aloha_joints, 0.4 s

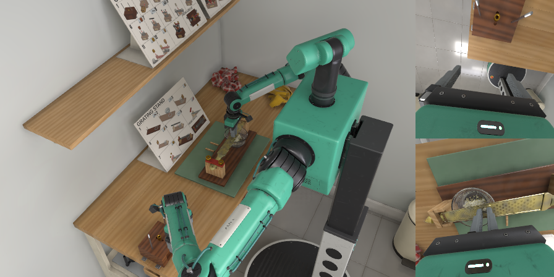R joints 50 49 -77 103 61 -78 -129, 514 -260 113, 0 0 -100, -5 100 0, 11. L joints 31 82 -58 126 68 -74 46, 379 406 201, -1 0 -100, 1 -100 0, 110. Torso joints 841. Base. Camera -179 1010 1483, 40 -60 -69, -86 -51 -6
[0.548, 1.428, -1.017, 2.205, 1.188, -1.284, 0.801, 1.00, 0.870, 0.859, -1.344, 1.796, 1.057, -1.369, -2.258, 0.10, 0.841, 0.000, 0.000, 0.000]

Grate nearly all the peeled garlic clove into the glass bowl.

[0.549, 1.426, -1.017, 2.205, 1.189, -1.287, 0.802, 1.00, 0.864, 0.873, -1.343, 1.785, 1.060, -1.355, -2.279, 0.10, 0.841, 0.000, 0.000, 0.000]
